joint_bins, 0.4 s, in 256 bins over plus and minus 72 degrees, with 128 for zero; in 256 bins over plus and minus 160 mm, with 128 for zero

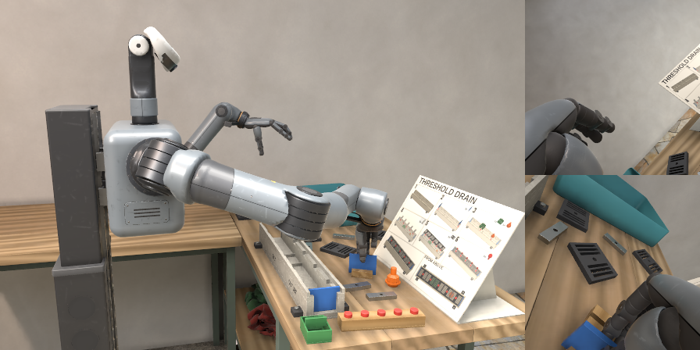R joints 64 42 -68 84 84 -45 -15, 646 -27 61, 2 2 -100, 44 90 2, 1, tips 17 37 124, 24 54 125, 6 55 124, -13 40 65. L joints -1 48 39 127 76 -74 -8, 508 419 331, 48 -17 -86, -81 30 -50, 96, tips 17 13 122, 29 -106 123, 6 -107 125, -18 -107 121. Torso joints 656. Base. Camera 56 -1111 565, 25 94 -21, 97 -25 0

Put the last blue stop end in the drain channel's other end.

131 131 130 132 129 124 130 0 128 129 127 128 126 127 128 126 127 128 128 126 128 128 128 128 128 128 128 255 128 128 128 128 128 128 128 128 128 128 128 128 128 128 128 128
